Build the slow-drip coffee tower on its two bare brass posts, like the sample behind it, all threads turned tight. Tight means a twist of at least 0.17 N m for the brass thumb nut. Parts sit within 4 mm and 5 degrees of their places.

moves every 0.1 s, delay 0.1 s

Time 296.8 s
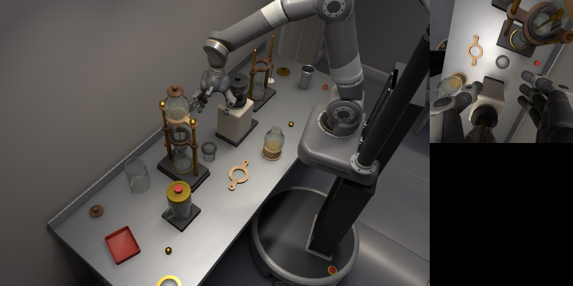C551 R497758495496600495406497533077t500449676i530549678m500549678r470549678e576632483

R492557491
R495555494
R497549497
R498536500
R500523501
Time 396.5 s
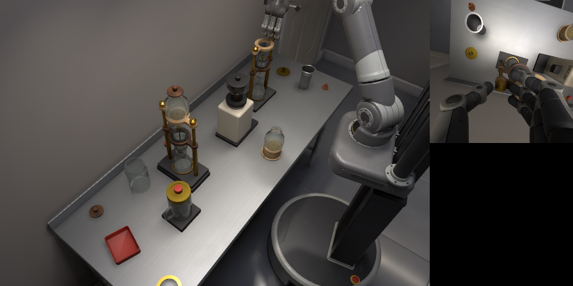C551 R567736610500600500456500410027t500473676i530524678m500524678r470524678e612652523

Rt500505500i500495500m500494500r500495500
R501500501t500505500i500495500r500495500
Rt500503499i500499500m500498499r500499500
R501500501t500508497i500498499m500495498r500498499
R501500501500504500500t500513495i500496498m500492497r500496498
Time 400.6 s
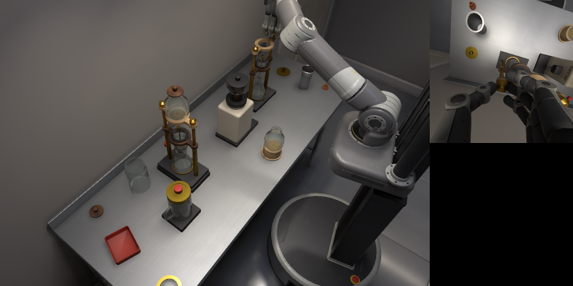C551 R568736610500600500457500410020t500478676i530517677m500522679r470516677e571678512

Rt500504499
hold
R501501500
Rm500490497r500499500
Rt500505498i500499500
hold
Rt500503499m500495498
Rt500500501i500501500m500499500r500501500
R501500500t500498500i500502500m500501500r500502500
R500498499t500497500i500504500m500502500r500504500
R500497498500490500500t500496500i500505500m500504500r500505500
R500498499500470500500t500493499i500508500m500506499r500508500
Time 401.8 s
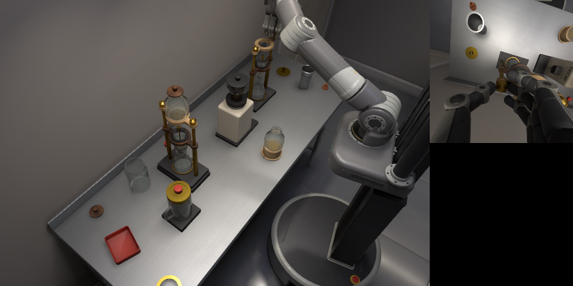C551 R568735610500600500463500407026t500475676i530520677m500524679r470519677e571677512

R500499499500455500500t500495500m500504500r500507501e508487500
R500500500500450500500i500505501m500502500r500506501
R500500500500449500500i500503501m500500499
R500499500500449500500t500499500
R500499500500450500500
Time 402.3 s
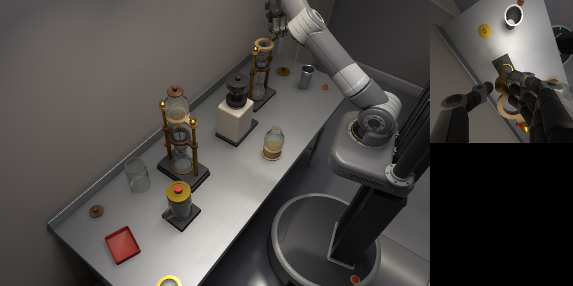C551 R568735610500600500553500415034t500471676i530527678m500528678r470527678e578668512

R500500500500450500500
R500500500500449500500
R500499500500450500500
R500499501500450500500
R500500501500450500500
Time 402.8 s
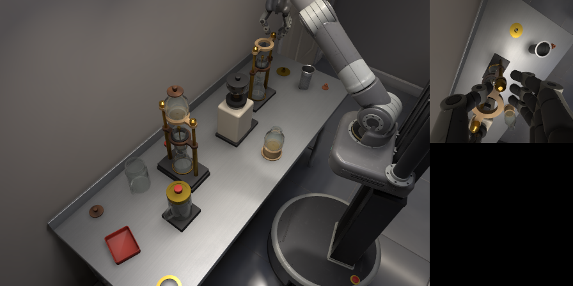C551 R568735610500600500600500498034t500470676i530527678m500528678r470527678e586661513

R500500500500449500500
R500499499500449501500
R500499500500450501500
R500500501500450500500
R499500500500449500500
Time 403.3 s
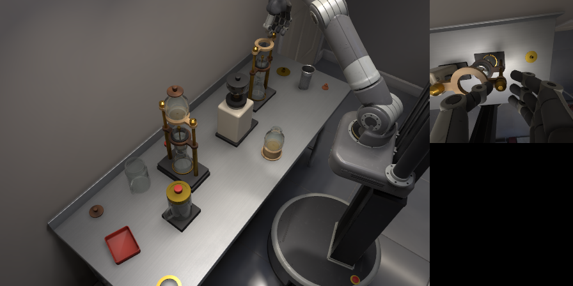C551 R568735610500600500557500582034t500470676i530527678m500528678r470527678e593656515

R499500500500449500500
R500500500500450500500
R500500500499450500500
R500500499499450500500
R500500499500449500500
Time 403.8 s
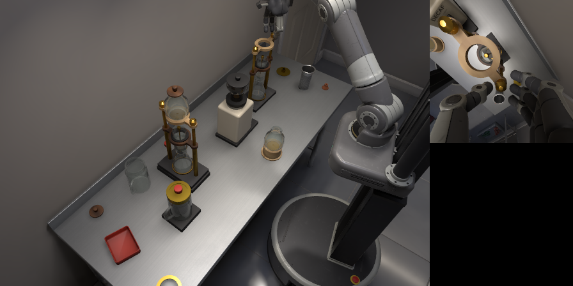C551 R568735610500600499463501593034t500470676i530527678m500528678r470527678e600654518

R500500500500459500500
R500499500500480500500
R500500500
hold
hold
hold
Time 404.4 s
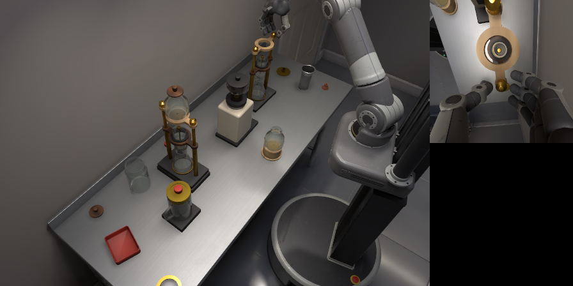C551 R568735610500600500432500573034t500470676i530527678m500528678r470527678e602653519

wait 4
R499500500
hold
hold
hold
R500501500t500505500i500495500m500493500r500495500
R499503500m500490500
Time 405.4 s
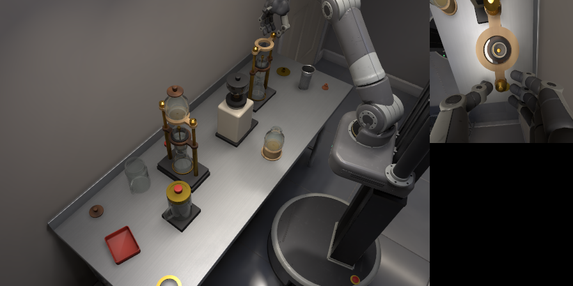C551 R567735610500600500432500573033t500471676i530526678m500527678r470526678e602653519

Rt500505500i500494500m500496500r500495500
R500501499t500505500i500494500m500495500r500495500
Rt500503499i500499500m500499500r500499500
R501500499t500508497i500497499m500496499r500497499
Rt500512495i500495497m500492497r500495497
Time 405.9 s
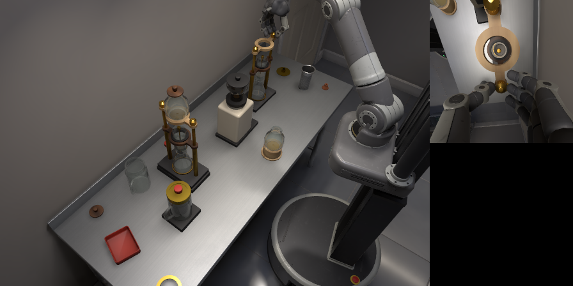C551 R567736610500600500432500573022t500476676i530520678m500521678r470521678e602653519

R501500499500503500500t500514495m500491497r500494498
R500499499500520500500i500495498m500489497r500494498
R499499500500539500500e488503495
R499500500500546500500i500497500m500487496
R499500500500547500500
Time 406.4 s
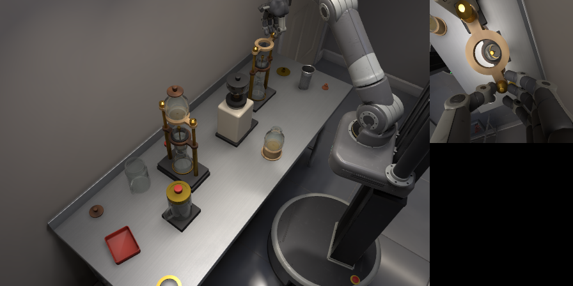C551 R567736610500600500475500597020t500479675i530514675m500522678r470514675e598654517

R499500500500548500500t500512496r500499500
R499500500500548499500
R499500500500547499500
R499500500500547500500t500510496m500486496
R499500500500547500500t500509497m500487496
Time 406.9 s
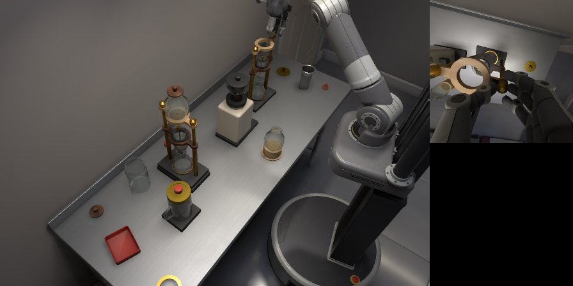C551 R567736610500600500562500579019t500480675i530512676m500523679r470513675e592657515

R499500500500548500500t500508498i500501501m500488497r500501501
R499500500500548500500t500507498
R500500500500547500500m500489497
R500500500500547500500t500505498i500501500r500501500
R499500500500544500500t500504498i500502500m500490497r500502500
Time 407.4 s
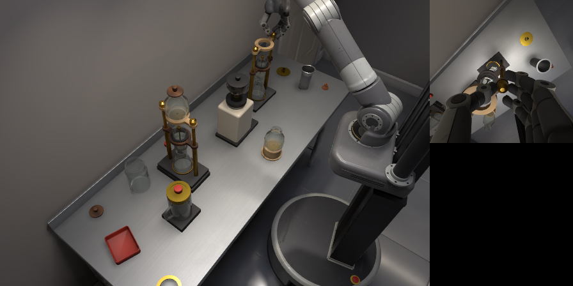C551 R567736610500600500600500498020t500480675i530513676m500523679r470514676e585661514

R499500500500527500500t500503499r500502501
R499500499500509500500
R499500499m500488496
Rt500504498
Rt500507498i500499500m500487496r500498499
Rt500513495i500495499m500484495r500495498
R498500499t500518493i500493498m500481494r500493497
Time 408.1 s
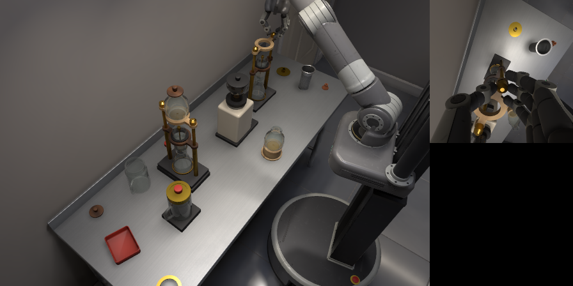C551 R567736610500600500596500473020t500480675i530514676m500523679r470514676e584663513

R497500500r500494498
Rt500517492i500495498m500478492r500495498
R498500499t500516493m500476492
hold
R498500499
hold
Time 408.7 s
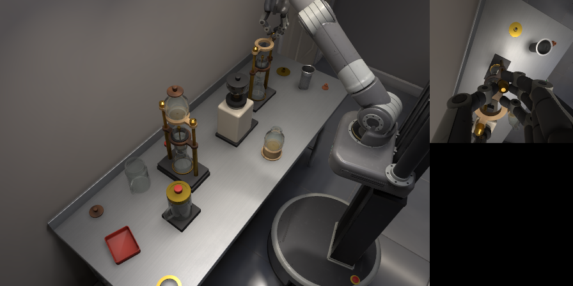C551 R567736611501600500596499473019t500482675i530507674m500524679r470507674e583663514

hold
R498500500500518501500
R499500501500538501500e489512499
R499500501500544500500
R499500501500545500500t500515494m500475491
R499500501500545500500
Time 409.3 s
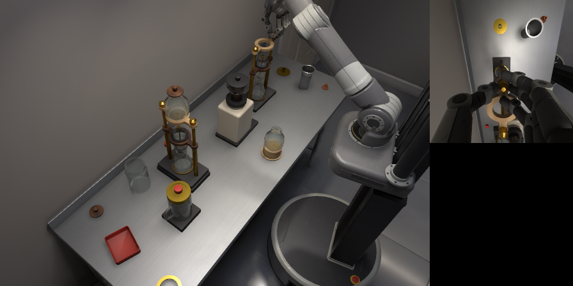C551 R567736611501600499561499421018t500483675i530507674m500524680r470507674e579669513

R500501501500541500500
R499501501501525500500
R499500500501509500500
Ri500499500m500473490r500499500
hold
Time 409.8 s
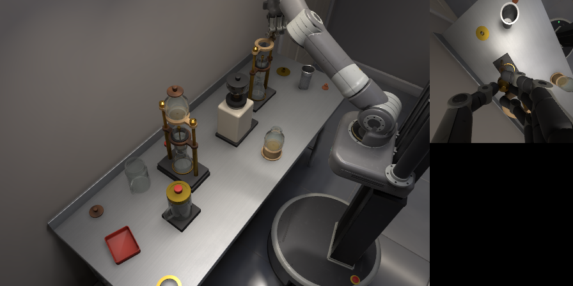C551 R567736611501600500526500403018t500483675i530506674m500524680r470507674e576672513

Rt500511496m500482494
Rt500504499m500493498
Rt500499500i500502500m500501500r500502500
Rt500498500i500503500m500502500r500503500
Rt500497499i500505500m500503499r500505500
Rt500496500i500505501m500503500r500505501
Rt500487501i500517503m500509499r500516503
Rt500488501i500518503m500505499r500517503
Ri500516503m500501499r500515503
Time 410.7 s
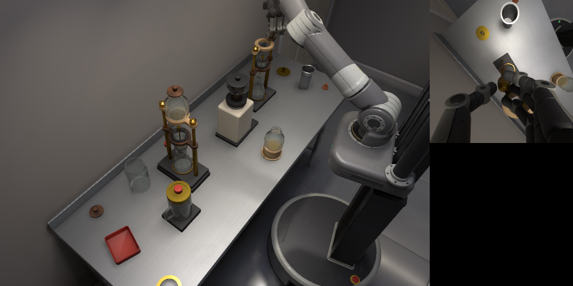C551 R567736611501600500526500403034t500475675i530517676m500532679r470517675e576672513

Rr500509502
Ri500504501
Rt500499500
hold
Ri500501500r500501500
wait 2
R501491500t500492500i500509500m500507499r500509500
